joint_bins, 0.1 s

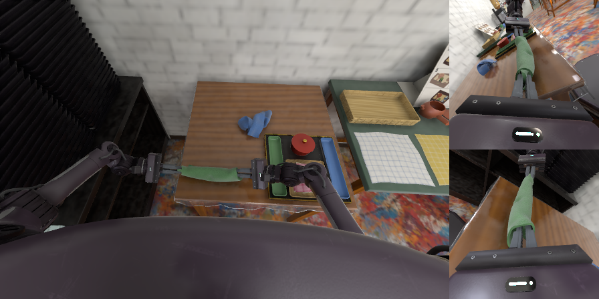R joints -2 22 -15 85 -64 -2 139, 403 -31 757, 17 88 -44, 82 12 56, 6. L joints 20 46 -44 58 -70 46 129, 404 208 755, 8 -96 -28, -81 11 -58, 5. Torso joints 739. Base. Head 3 60. Camera 121 5 1433, 50 2 -87, 5 -100 0

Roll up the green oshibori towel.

127 127 128 127 127 127 133 13 125 128 131 129 127 126 134 13 128 128 128 128 128 128
